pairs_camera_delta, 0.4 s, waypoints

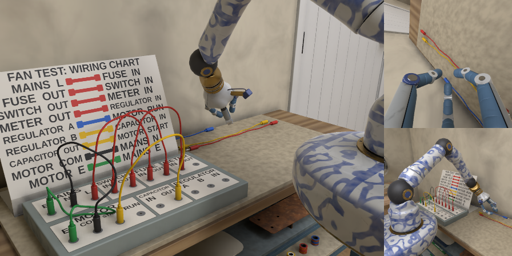R 109 -43 1173, 32 51 80, -68 71 -18, 27, tips 0 -22 146, 19 11 146, -19 11 147. Base. Camera 461, 0 -94 -34

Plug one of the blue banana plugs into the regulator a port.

position x=-47 y=+19 z=+106 rotation rx=-2.5 ry=-11.6 rz=-22.9 grip=-1 thumb thumb_x=+0 thumb_y=-1 thumb_z=+0 index index_x=+0 index_y=+0 index_z=+0 middle middle_x=-1 middle_y=+0 middle_z=+0 | base forward=+0 left=+0 turn_left=+0.0
